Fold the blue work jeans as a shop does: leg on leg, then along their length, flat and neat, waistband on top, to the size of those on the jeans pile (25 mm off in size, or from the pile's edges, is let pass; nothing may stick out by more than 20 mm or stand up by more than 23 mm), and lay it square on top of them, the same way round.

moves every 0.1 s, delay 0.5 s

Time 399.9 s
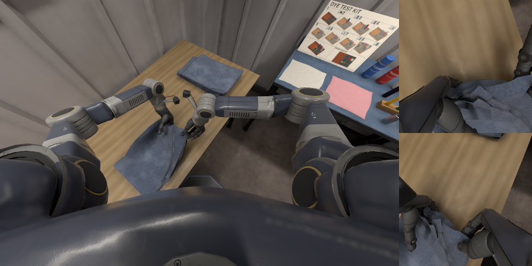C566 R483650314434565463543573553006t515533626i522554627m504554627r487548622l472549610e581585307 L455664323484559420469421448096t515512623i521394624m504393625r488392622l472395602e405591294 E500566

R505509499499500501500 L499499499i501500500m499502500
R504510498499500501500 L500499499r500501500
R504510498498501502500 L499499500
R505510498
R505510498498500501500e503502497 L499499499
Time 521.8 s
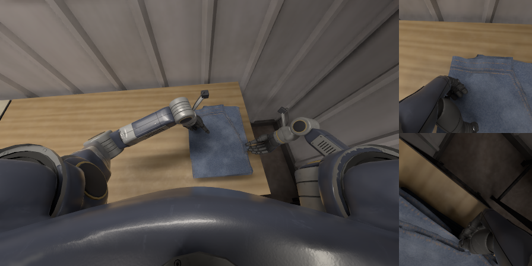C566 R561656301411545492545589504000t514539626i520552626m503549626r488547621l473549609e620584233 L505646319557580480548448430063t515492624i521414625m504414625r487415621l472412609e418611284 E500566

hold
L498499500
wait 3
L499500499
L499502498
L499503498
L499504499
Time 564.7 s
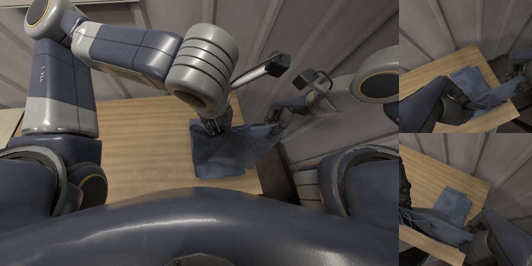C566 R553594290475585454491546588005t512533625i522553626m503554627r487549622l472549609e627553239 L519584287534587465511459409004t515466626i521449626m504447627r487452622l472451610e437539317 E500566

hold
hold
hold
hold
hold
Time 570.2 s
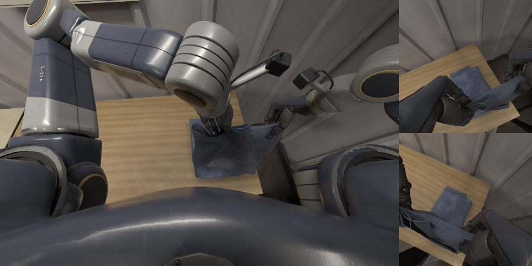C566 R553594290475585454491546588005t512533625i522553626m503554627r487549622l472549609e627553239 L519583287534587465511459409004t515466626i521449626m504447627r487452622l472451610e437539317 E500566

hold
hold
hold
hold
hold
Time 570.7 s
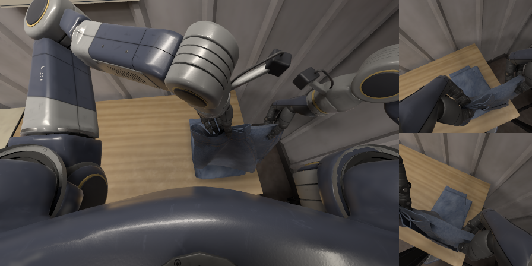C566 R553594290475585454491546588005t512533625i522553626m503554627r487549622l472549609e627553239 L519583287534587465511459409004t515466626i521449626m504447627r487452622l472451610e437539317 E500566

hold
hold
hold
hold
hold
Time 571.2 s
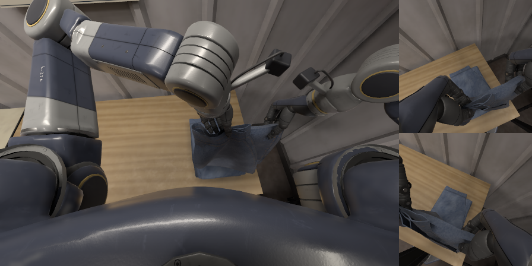C566 R553594290475585454491546588005t512533625i522553626m503554627r487549622l472549609e627553239 L519583287534587465511459409004t515466626i521449626m504447627r487452622l472451610e437539317 E500566

hold
hold
hold
hold
hold
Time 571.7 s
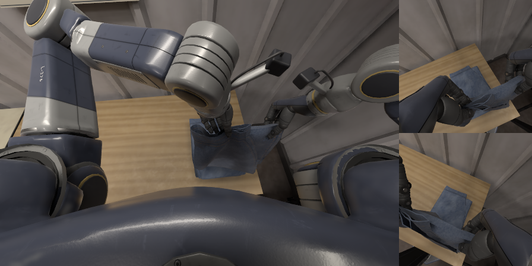C566 R553594290475585454491546588005t512533625i522553626m503554627r487549622l472549609e627553239 L519583287534587465511459409004t515466626i521449626m504447627r487452622l472451610e437539317 E500566

hold
hold
hold
hold
hold
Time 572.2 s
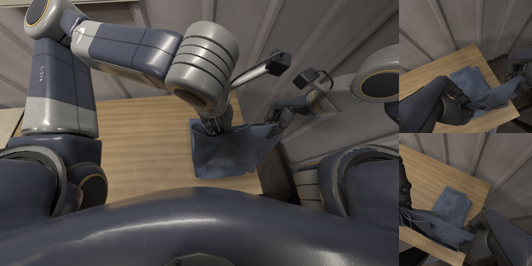C566 R553594290475585454491546588005t512533625i522553626m503554627r487549622l472549609e627553239 L519583287534587465511459409004t515466626i521449626m504447627r487452622l472451610e437539317 E500566

hold
hold
hold
hold
hold
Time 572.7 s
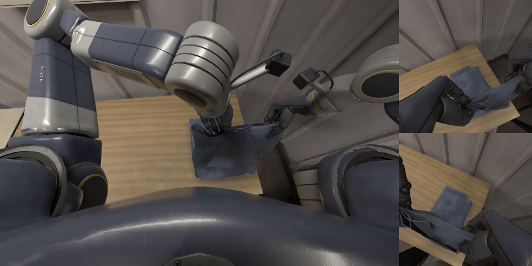C566 R553594290475585454491546588005t512533625i522553626m503554627r487549622l472549609e627553239 L519583287534587465511459409004t515466626i521449626m504447627r487452622l472451610e437539317 E500566

hold
hold
hold
L498498498500499500500
R498500499499499500500 L499498497499498500500
R498500499498498499500 L499499496498498500500
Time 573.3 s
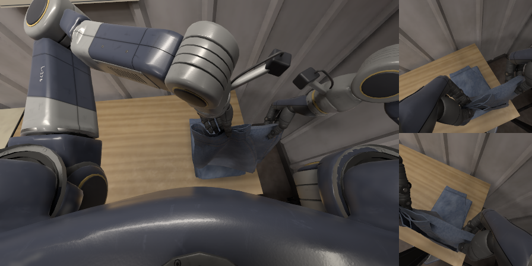C566 R553594290475585454491546588005t512533625i522553626m503554627r487549622l472549609e627553239 L519583287534587465511459409004t515466626i521449626m504447627r487452622l472451610e437539317 E500566

R499500500498497499500 L499499495497497499500
R499501500498497499500 L498499494497497499500
R498502499497497499500 L499499494497497499500
R498501499497496499500 L499498494497496499500
R498501500498496499500 L499498494497496499500
R499502500498497499500 L499499494497496499500
R499502499497497499500 L499499494496496499500
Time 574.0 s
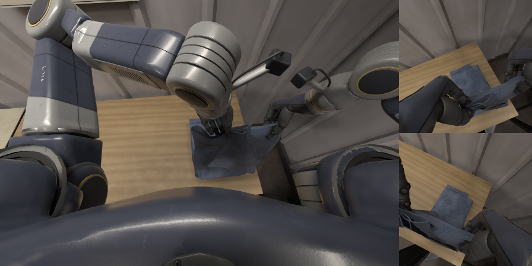C566 R553594290477584451488548587005t512533625i522553626m503554627r487549622l472549609e627552242 L519583286536586463514456411004t515466626i521449626m504447627r487452622l472451610e438539317 E500566

R498501499497496499500 L499499494496497499500
R498501499497496499500 L499499494497497499500
R498501500498497499500 L499499494497497500500
R499501500498497499500 L499498494497497500500
L499498495498497499500
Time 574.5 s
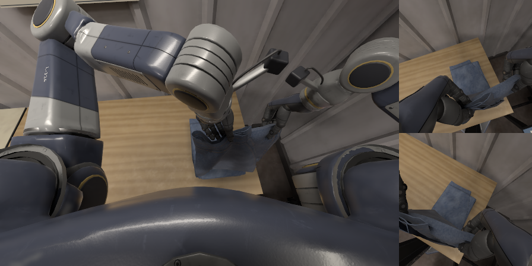C566 R553596290481581445483553583005t512533625i522553626m503554627r487549622l472549609e627552248 L520583283540583461520451415004t514466626i521449626m504447627r487452622l472451610e439540318 E500566

R499500499499499500500
R499500499499499500500 L498499498
hold
hold
hold
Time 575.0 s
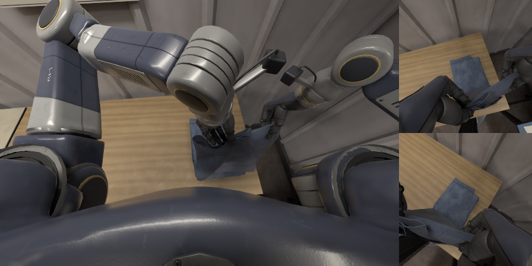C566 R553596291486579440479557579005t512533625i522553626m503554627r487549622l472549609e627551252 L520584280543580459525446420004t514466626i521449626m504447627r487452622l472451610e440541318 E500566

hold
L498498498
hold
hold
hold
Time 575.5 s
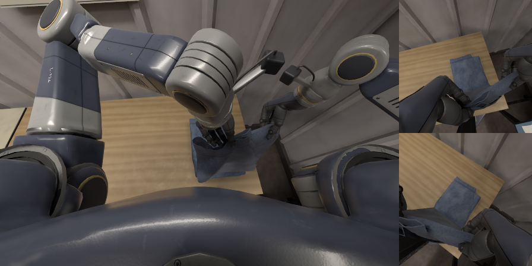C566 R553597291486578439478558578005t512533625i522552626m503554627r487549622l472549609e627552252 L520584280544580459525446420004t514466626i521449626m504446627r487452622l472451610e440541318 E500566

L498498499
hold
hold
hold
hold
hold
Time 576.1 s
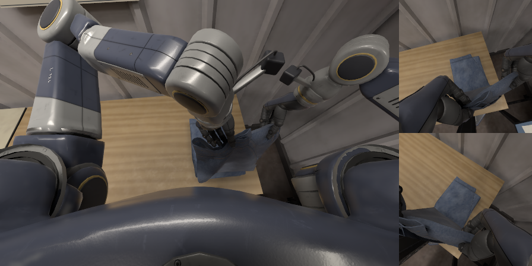C566 R553597291486578439478558579005t512533625i522552626m503554627r487549622l472549609e627552252 L520584280544580459525446420004t514466626i521449626m504446627r487452622l472451610e440541318 E500566

hold
hold
hold
hold
hold
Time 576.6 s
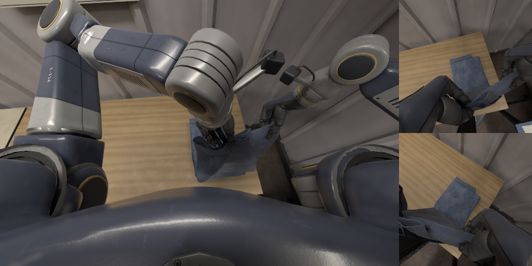C566 R553597291486578439478558579005t512533625i522552626m503554627r487549622l472549609e627552252 L520584280544580459525446420004t514466626i521449626m504446627r487452622l472451610e440541318 E500566

hold
hold
hold
hold
hold
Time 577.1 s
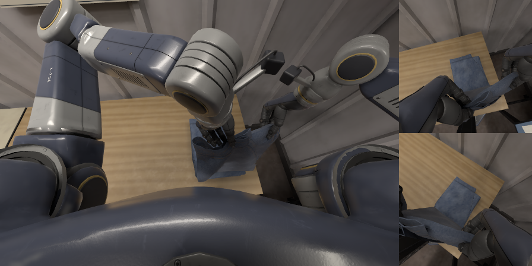C566 R553597291486578439478558579005t512533625i522552626m503554627r487549622l472549609e627552252 L520584280544580459525446420004t514466626i521449626m504446627r487452622l472451610e440541318 E500566

hold
hold
R498499498 L497498498
R497499497 L496498497
R496499496 L496498496
R495499495 L495498495
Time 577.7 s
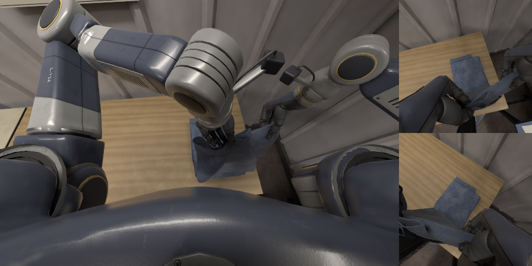C566 R553597291486578439478558579005t512533625i522552626m503554627r487549622l472549609e627552252 L520584280544580459525446420004t514466626i521449626m504446627r487452622l472451610e440541318 E500566

R494499494 L494498495
R494499494 L494498495499499500500
R494499494 L494499494
R494499494 L494499494
R495499494 L494498494
R495499494 L493498495
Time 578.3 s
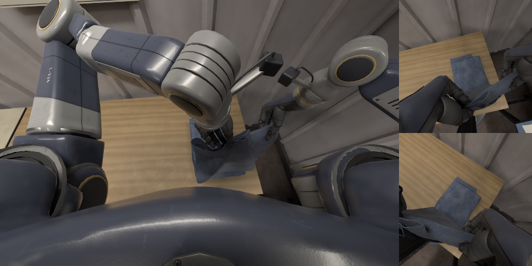C566 R551597289486578439478558579005t512533625i522552626m503554627r487549622l472549609e627551253 L519584279544580459525446420004t514466626i521449626m504446627r487452622l472451610e440541318 E500566

R494499494 L493498495
R494499494e498495504 L494499494
R494499495e499494503 L495499494
R495500495 L495498495
R496499496 L495498496
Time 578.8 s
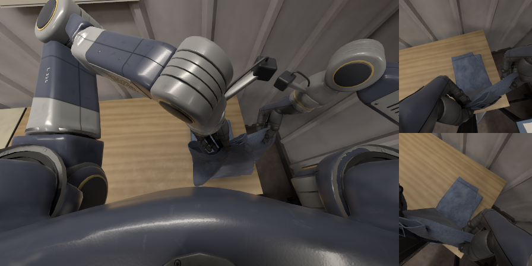C566 R549597287486578439478558579005t512533625i522552626m503554627r487549622l472549609e627551253 L516584276544580459526445421004t514466626i521449626m504446627r487452622l472451610e439541318 E500566

R497499497
L498499498
hold
hold
hold
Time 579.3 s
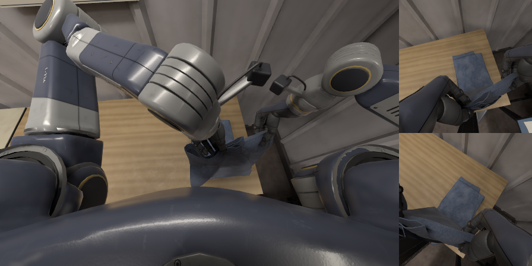C566 R546597284486578439478558578005t512533625i522552626m503554627r487549622l472549609e626549254 L514583274544580459526445421004t514466626i521449626m504446627r487452622l472451610e438540318 E500566

L498498499
hold
hold
hold
hold
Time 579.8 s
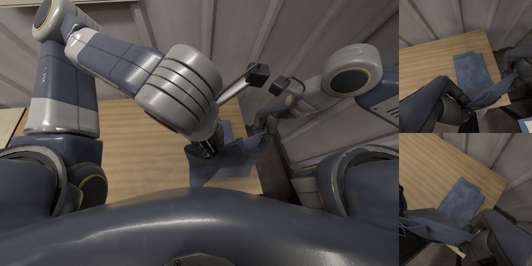C566 R546597284486578439478558578005t512533625i522552626m503554627r487549622l472549609e626550254 L514584274544580459526445421004t514466626i521449626m504446627r487452622l472451610e438540318 E500566

hold
L498499498
hold
hold
hold
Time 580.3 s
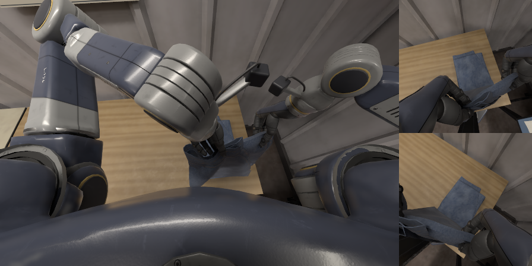C566 R546597284486578439478558579005t512533625i522552626m503554627r487549622l472549609e626550254 L514584274544580459526445421004t514466626i521449626m504446627r487452622l472451610e438540318 E500566

hold
hold
hold
hold
hold
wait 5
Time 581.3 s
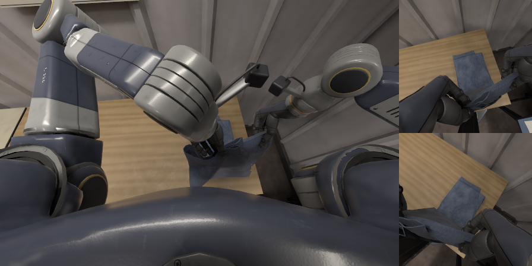C566 R546597284486578439478558579005t512533625i522552626m503554627r487549622l472549609e626550254 L514584274544580459526445421004t514466626i521449626m504446627r487452622l472451610e438540318 E500566

hold
hold
hold
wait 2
R499502499 L498501498
R499509499e500509502 L498508498e498508500
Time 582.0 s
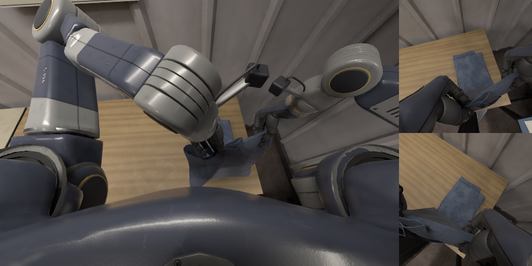C566 R546597284486578439478558579005t512533625i522552626m503554627r487549622l472549609e626550254 L514584274544580459526445421004t514466626i521449626m504446627r487452622l472451610e438540318 E500566

R499516498e500516502 L499516499e498515500
R499520498e500518502 L499520499e497519500
R499519499500500499500e500518502 L498518499e498519500
R499514499e500515502 L498512499e498516499
Re499509501 L498505499e498511499
hold
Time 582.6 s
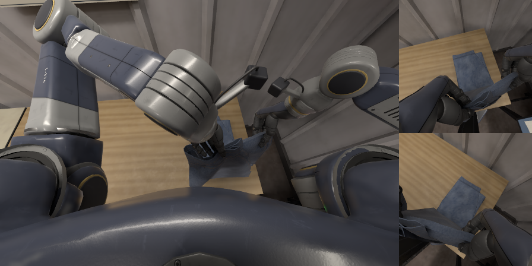C566 R546598284486578439478558578005t512533625i522552626m503554627r487549622l472549609e627551255 L514586273544580459526445421004t514466626i521449626m504446627r487452622l472451610e438541318 E500566

hold
hold
hold
hold
R499501500500500500500 L499500499500501500500
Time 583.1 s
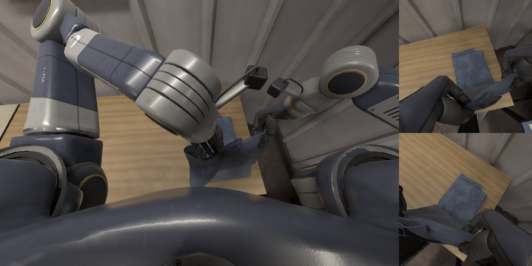C566 R546596284487578439478558578005t512533625i522552626m503554627r487549622l472549609e626549255 L514583273544580459526445421004t514466626i521449626m504446627r487452622l472451610e438540317 E500566

R500503500 L499502500
R500505501501501500500 L499504502501501500500
R500507501 L499506503
R500508501501501500500 L499507503501501500500
R500509502 L499508503501502500500
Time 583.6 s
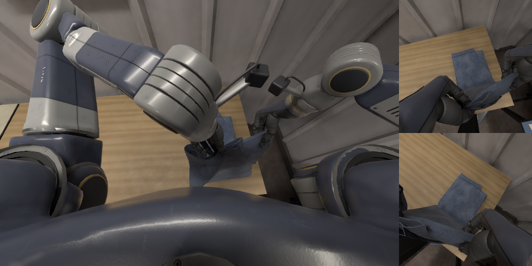C566 R546597284487578439478558578005t512533625i522552626m503554627r487549622l472549609e626549255 L514584273544580459525445420004t514466626i521449626m504446627r487452622l472451610e438540318 E500566

R501509502501501500500 L499508503
R501509502501501500500 L499508504501501500500
R500509502501501500500 L499508504501501500500
R500509502501501500500 L499508504501501500500
R500508502501501500500 L499507505501501500500
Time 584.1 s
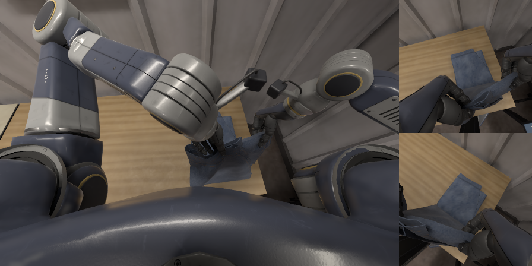C566 R547601285485578440479557579005t512533625i522553626m503554627r487549622l472549609e627552254 L514588275543581459524447419004t514466626i521449626m504446627r487452622l472451610e437542318 E500566

R500508501501502500500 L499508504500501500500
R500508501 L499507504500501499500
R500507501 L499506503501501500500
R500505501501501500500 L499504502
R500503500 L499503501
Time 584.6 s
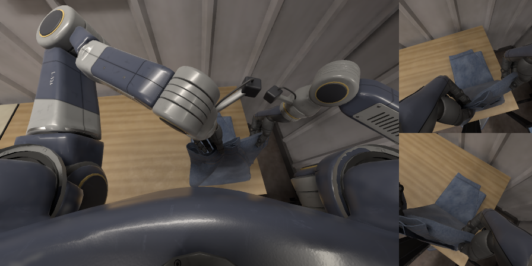C566 R547606287484579441480556580005t512533625i522553626m503554627r487549622l472549609e627556253 L515593278541582459522448418004t514466626i521449626m504446627r487452622l472451610e436546318 E500566

R500501499
hold
hold
hold
hold
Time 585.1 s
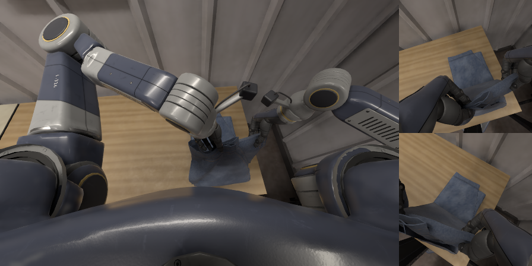C566 R548610289482580443482555582005t512533625i522553626m503554627r487549622l472549609e627558251 L515597281540582459521448417004t514466626i521449626m504446627r487452622l472451610e434548318 E500566

hold
hold
hold
hold
hold
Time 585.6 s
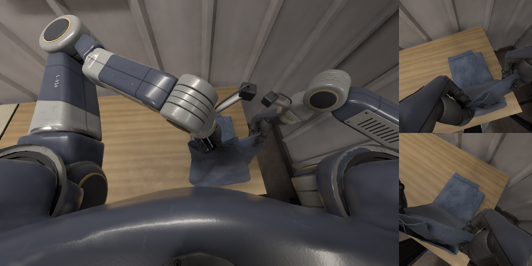C566 R548611289482580443482555582005t512533625i522553626m503554627r487549622l472549609e627558251 L515597281540582459521449417004t514466626i521449626m504446627r487452622l472451610e434548318 E500566

hold
hold
hold
hold
hold
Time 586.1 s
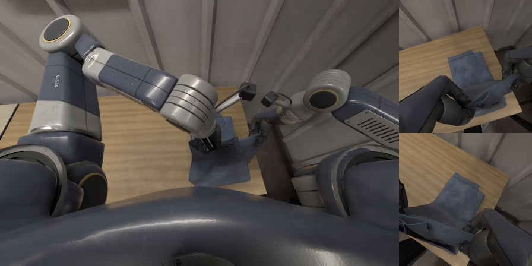C566 R548611289482580443482555582005t512533625i522553626m503554627r487549622l472549609e627558251 L515597281540582459521449417004t514466626i521449626m504446627r487452622l472451610e434548318 E500566

hold
R499502499e500498501 L499501501
R499505500501501499500e501498500 L499504503500501500500
R500507502 L499507505
R500509503501501500500 L498508507501501499500
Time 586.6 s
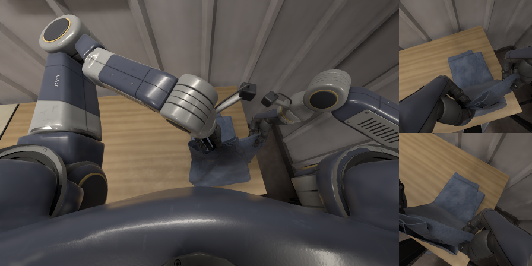C566 R548611289482580443482555582005t512533625i522553626m503554627r487549622l472549609e627558251 L515597281540582459521449417004t514466626i521449626m504446627r487452622l472451610e434548318 E500566

R500510504501502500500 L498509510501502499500
R500510506 L499510511501502500500
R501509507501502499500 L499509512501501500500
R501509508 L499508513501502500500
R500509509501502500500 L499508513e491504498
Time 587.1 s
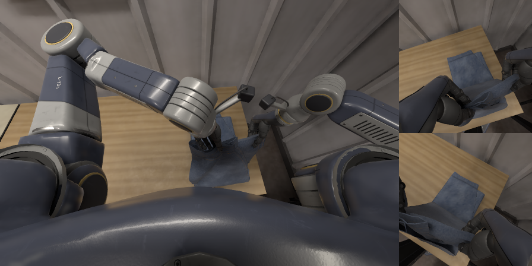C566 R548615290481581444483554583005t512533625i522553626m503554627r487549622l472549609e627560251 L515601283540582459520449416004t514466626i521449626m504447627r487452622l472451610e432551318 E500566

R500509509501502500500 L499508513500501500500e492503498
R500509507 L499509512500502500500e494503498
R500509508501502500500 L499509512501502500500
R500508508 L499509512
R500509507501501500500 L499509512501501500500
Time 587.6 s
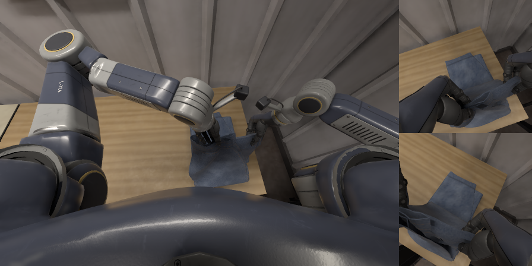C566 R549620294480581445486553584005t512533625i522553626m503554627r487549622l472549609e626563253 L515607290538583459516450415004t514466626i521449626m504447627r487452622l472451610e428554317 E500566

R500509507501501499500 L499510512501501500500
R500509508501502499500e500503505 L499510512501501499500
R500509508502502500500e499502504 L498509512501501500500
R500509508 L498509512501501500500
R500509508 L499510512
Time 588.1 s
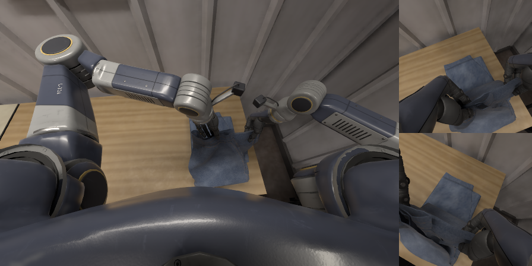C566 R549625299478582447488552585005t512533625i522553626m503554627r487549622l472549609e626566255 L515612297537583458515450414004t514466626i521449626m504447627r487452622l472451610e425557316 E500566

R500509508501501500500 L499510512
R500509508 L499510512500501500500
R500509508 L499510512e498503499
R500509508 L498510512e498501499
R500509509501501500500 L498509512
